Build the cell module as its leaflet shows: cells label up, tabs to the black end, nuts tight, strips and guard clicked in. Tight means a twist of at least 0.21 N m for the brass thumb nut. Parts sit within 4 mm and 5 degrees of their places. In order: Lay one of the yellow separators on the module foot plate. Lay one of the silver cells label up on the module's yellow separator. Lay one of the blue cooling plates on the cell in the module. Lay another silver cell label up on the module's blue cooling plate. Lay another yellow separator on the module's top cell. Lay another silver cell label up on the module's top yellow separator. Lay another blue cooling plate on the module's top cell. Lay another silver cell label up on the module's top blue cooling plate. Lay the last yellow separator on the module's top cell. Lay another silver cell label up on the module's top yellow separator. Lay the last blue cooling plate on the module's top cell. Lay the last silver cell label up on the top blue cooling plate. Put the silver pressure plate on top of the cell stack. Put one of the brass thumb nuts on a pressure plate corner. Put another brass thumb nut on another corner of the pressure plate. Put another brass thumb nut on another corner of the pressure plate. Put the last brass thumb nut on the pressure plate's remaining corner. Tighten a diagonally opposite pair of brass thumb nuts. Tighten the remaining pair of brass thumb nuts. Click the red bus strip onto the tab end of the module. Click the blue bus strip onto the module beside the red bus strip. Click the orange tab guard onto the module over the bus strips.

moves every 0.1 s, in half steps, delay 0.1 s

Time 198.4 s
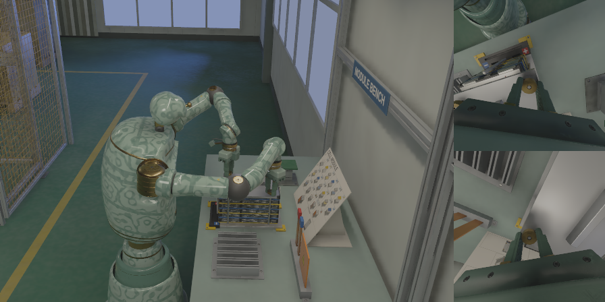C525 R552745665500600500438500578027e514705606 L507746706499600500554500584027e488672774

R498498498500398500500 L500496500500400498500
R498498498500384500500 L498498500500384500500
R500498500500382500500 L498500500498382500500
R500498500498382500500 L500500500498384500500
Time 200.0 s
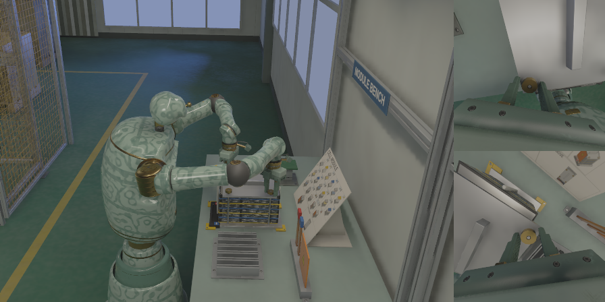C525 R552745665501600500587499450038e513688604 L507745706500600500481500402038e490684777

R498500500500384502500 L500500500500384500500
R500498500500384500500 L500500500500384500500
R498498500500382500500 L498498500500382500500
R498498500500382500500 L498498500500382500500
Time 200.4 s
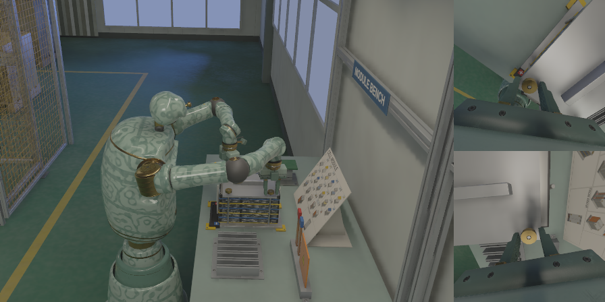C525 R552745665501600500593500537038e513685605 L507745706500600500565500424038e491689777

R498498500500384502500 L500500500500384500500
R500498500500384502500 L500500500500384500500
R500498500500384500500 L498500500500384500500e502518502
R498498500500382500500 L498500500500382500500
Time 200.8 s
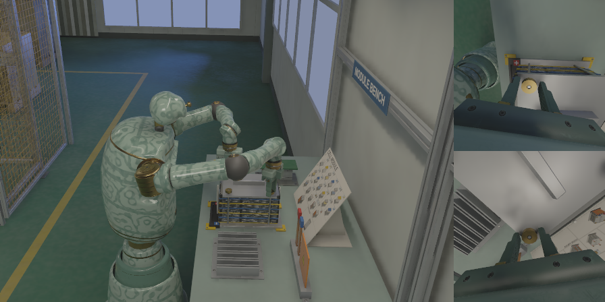C525 R552745665500600500530500596038e512683606 L507745707500600500600500503038e491694777

R498498498500392500500 L498498500500392500500
R498498500500432500500 L498498498500432500500
hold
L498500500
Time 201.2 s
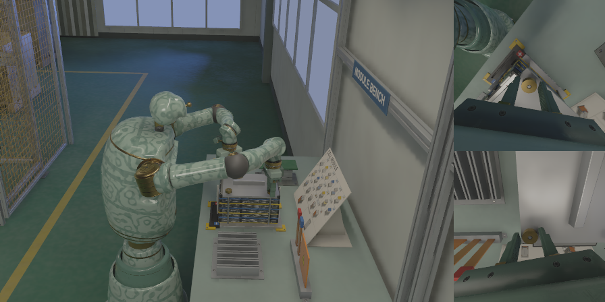C525 R552745665500600500477500597038e512682606 L507745706500600500585500553038e492697777

hold
hold
R500500500500500500500
R500500500500526500462 L500498500500526500462
R498498500500574500500 L500498500500574500500
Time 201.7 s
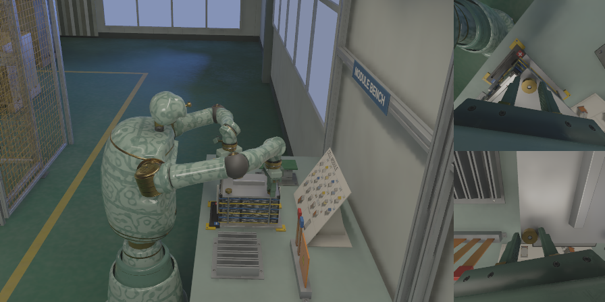C525 R552745665500600500486500599033e512682606 L507745706500600500589500546033e492697777

R498498500500608500500e502512496 L498498500500606500500
R500498498500616500500 L498498500500616498500
R500498498500618500500 L498498500500618498500
R500498498500618498500 L498498500500618500500
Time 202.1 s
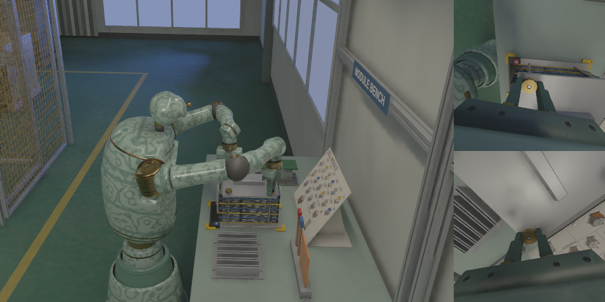C525 R552745666500600500565500576027e512684605 L507745706500600500593500463028e491692777

R500498498500616498500 L498498500502618500500
R500498498500616500500 L498498500502616498500
R500498498500618500500 L498498500500616500500
R500498498500618498500e502516494 L498498500500618500500
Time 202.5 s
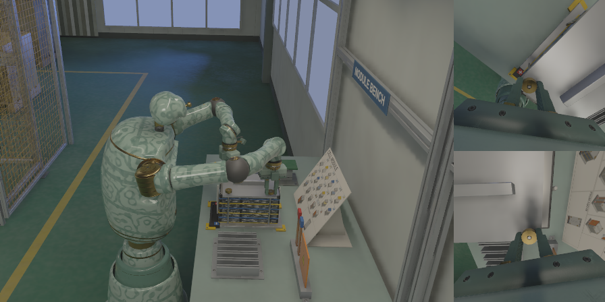C525 R552745665500600500600500496027e513686605 L507745706500600500529500404027e491687777

R500498498498616498500 L498498500502618500500
R500498498500618500500 L498498500502618500500
R500498498500618500500 L498498502500616498500e494476498
R500498498500616500500 L498498502500616498500
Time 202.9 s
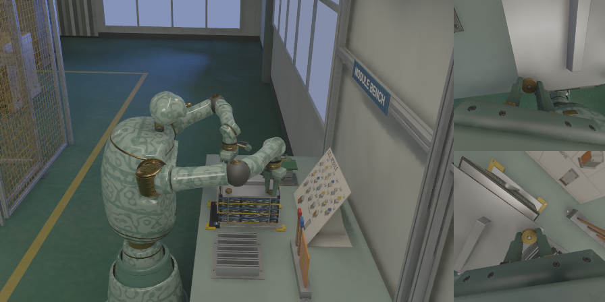C525 R552745666500600500560500420027e513689604 L507745706500600500444500417027e490683777

R500498498500618500500 L498498502502618498500
R500498498498618500500 L498498502502616500500
R500498498498616500500 L498498502502616500500
R500498498498616498500e502522500 L498498502502618498500
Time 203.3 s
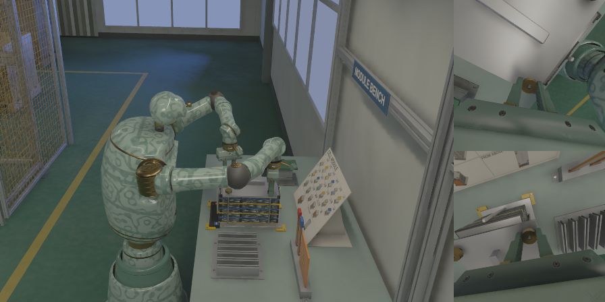C525 R552745666500600500475500403027e514692604 L507745706500600499400500493027e489679776

R500498496498618498500 L498498502502618498500
R500498496500618500500 L498498502500618498500
R500498498500618500500 L500498502500618498500
R500498498500618500500 L500498502502616498500
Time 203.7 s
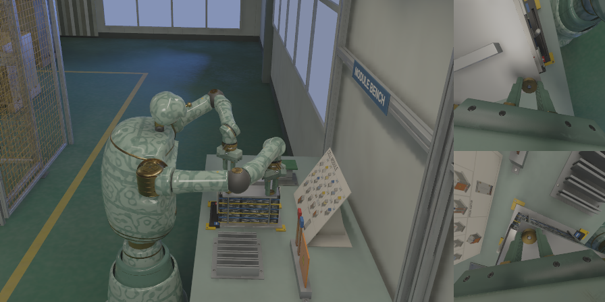C525 R552745666500600500409500459027e514697604 L507745706499600499432500574027e489676775

R500496498498618500500 L500498502502616498500
R498496496498616500500 L500498500500616498500
R498496498500616500500 L500498500500618498500e494480498
R498496498500616500500 L500496500500618498500
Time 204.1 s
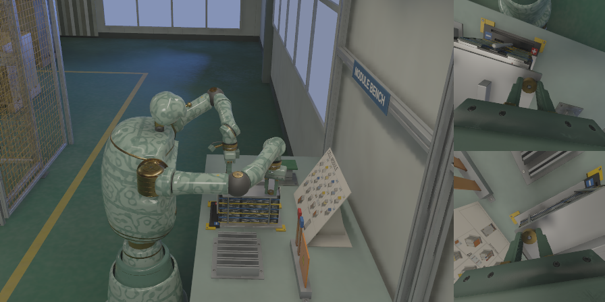C525 R552745666500600500411500546027e514701605 L507746706499600500515501599027e488673774

R498496498500590500500 L500496500500590498500
R498496498500544500500 L500496500500542498500
hold
hold
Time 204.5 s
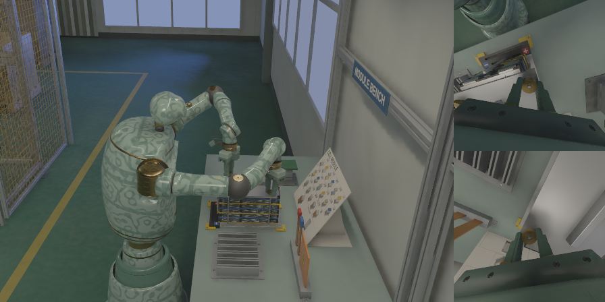C525 R552745666500600500438500578027e514703605 L507746706499600500553501585027e488672774

R498496498500450500511 L500496500500450498511
R498496498500400500500 L500496500500400498500
R498498498500382500500e500482498 L498498500500384500500
R500500500500382500500 L498500500500384500500
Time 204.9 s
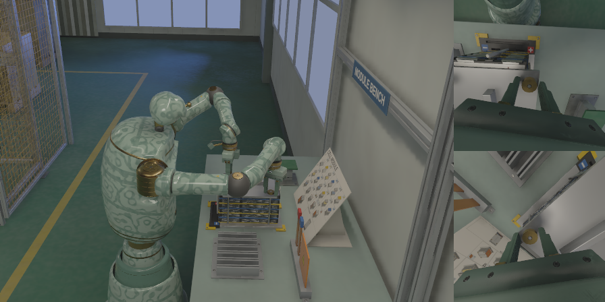C525 R552745665500600500405500530038e514700605 L507745706500600500497500600038e488673775

R500498500500382500500 L500500500500382500500
R498498500500384500500 L498500500500384500500
R498498500500382500500 L498498500500384500500
R498498500500382500500 L498498500498382500500
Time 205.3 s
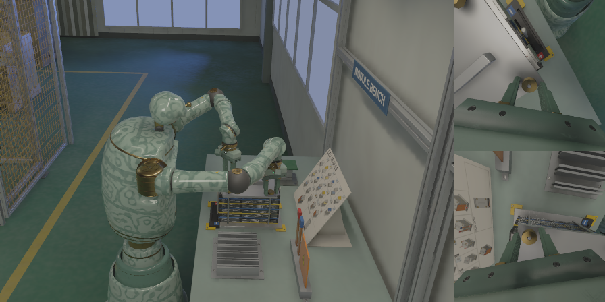C525 R552745665500600500418500443038e514695604 L507745706500600500420500560038e489676775

R500498500500384500500 L500500500498382500500
R500498500500384500500 L498500500500382500500e502508502
R500498500500384500500 L498498500500384500500
R498498500500382500500 L498498500500384500500
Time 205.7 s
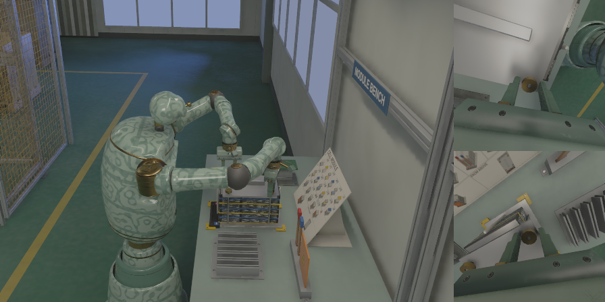C525 R552745665500600499492499400038e513691604 L507745706500600500403500475038e489679776

R498498500500382500500e500490500 L500500500500382500500
R498500500500382500500 L500500500500382500500
R500498500502384500500 L500500500500384500500
R500498500500384502500 L498498500500384500500
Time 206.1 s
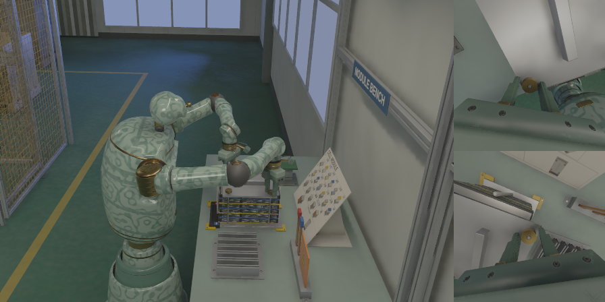C525 R552745665501600500573500432038e513688604 L507745706500600500459500409038e490683777

R500498500500384500500 L498498500500382500500
R498498500500384500500 L498500500500384500500
R498498498500382500500 L498500500500382500500e502514502
R498498500500382500500 L498500500500382500500
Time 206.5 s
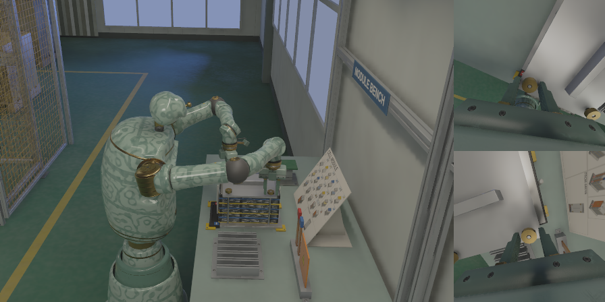C525 R552745665501600500599499515038e513685605 L507745707500600500546500411038e490687777

R498498500500384502500 L500498500500384500500
R500498502500382502500 L498500500500384500500
R500500500500384500500 L498500500500384500500
R498498500500384500500 L498500500500382500500
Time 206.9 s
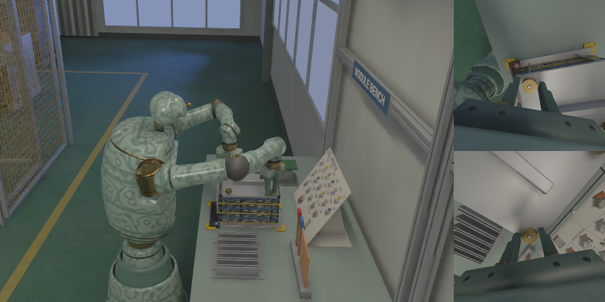C525 R552745665500600500550500586038e512683605 L507745707500600500598500480038e491692777

R498498500500382500500 L500498500500382500500
R500498500500390500500 L500498500500392500500
R500500500500432500500 L498500500500432500500
L498500498
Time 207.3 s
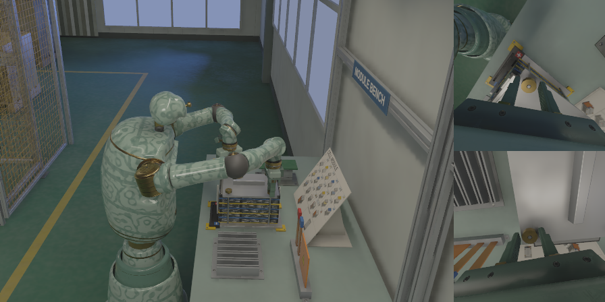C525 R552745665500600500479500598038e512681606 L507745707500600500586500552038e492697777

R498498500
R498498498500500500500
hold
hold
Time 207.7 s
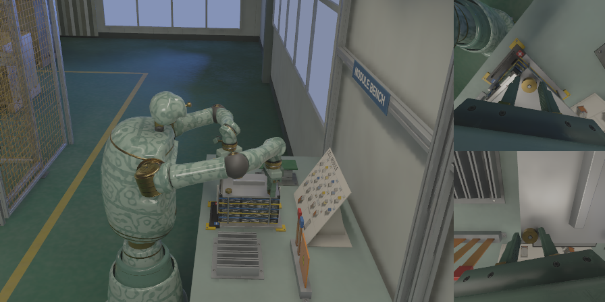C525 R552745665500600500477500597038e512681606 L507745706500600500585500552038e492697777

R498498500500550500462 L498500500500550500462
R498498500500600500500e502512496 L498500500500600500500
R500498498500618500500 L498498500500616500500
R500500498500618500500 L498498500500616500500
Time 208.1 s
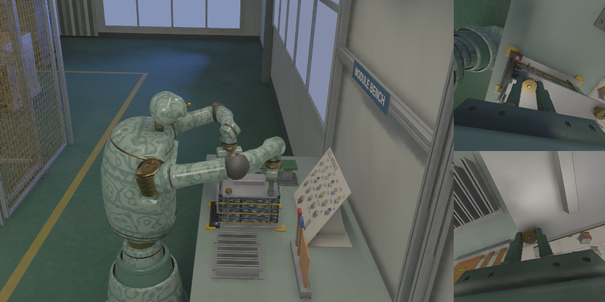C525 R552745666500600500536500593027e512683605 L507745706500600500600500496027e491693777

R500498498500618500500 L498498500500618500500
R500498498500618500500 L498498500500618500500
R500498498500620498500 L498498500500618498500
R500498496500618498500 L498498500500616498500e496472496
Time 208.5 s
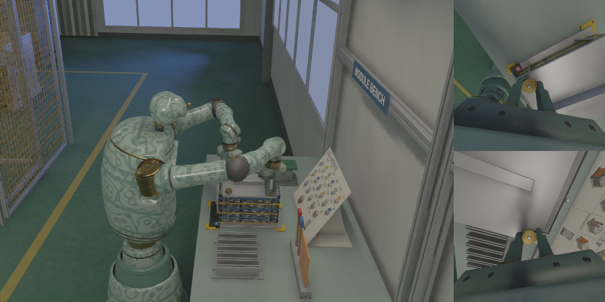C525 R552745666500600500595500530027e513685605 L507745706500600500559500419027e491689777

R500498496500618498500 L498498500500616498500
R500498496500618498500 L498498500500616498500
R500498496500618500500e504518498 L498498500500618500500
R500498496498618500500 L498498502502618500500
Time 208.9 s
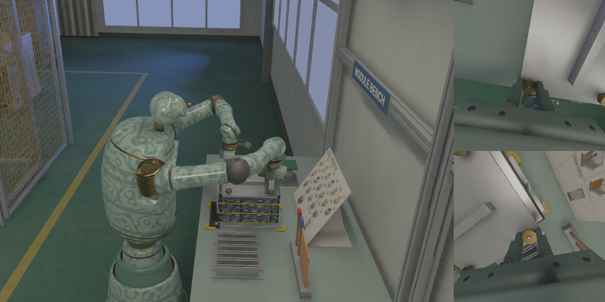C525 R552745666500600500583500445027e513688604 L507745706500600500474500403027e490684777

R500498496498618500500 L498498502502618498500
R500498498498618498500 L498498502500616498500
R498498496498618498500 L498496502502616498500
R498498496498618500500 L498496502502616498500
